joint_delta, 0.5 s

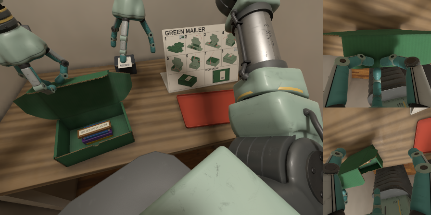R joints 123 39 -104 80 -96 119 -18, 514 -226 1085, -7 19 -98, -95 -33 0, 142, tips 0 -82 146, 71 41 146, -71 41 147. L joints 113 15 -89 81 -106 118 -44, 502 20 1056, -2 -9 -100, 30 -95 8, 16, tips 0 16 133, 14 -8 133, -14 -8 133. Torso joints 271. Base. Head -36 49. Camera 90 -47 1303, 53 -39 -75, -59 -81 0

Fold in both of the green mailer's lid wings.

R495481506489503496511485t500509500i491494500m508495500 L519492494463509519482529t500515500i513492500m487492500 B500500500 E500500
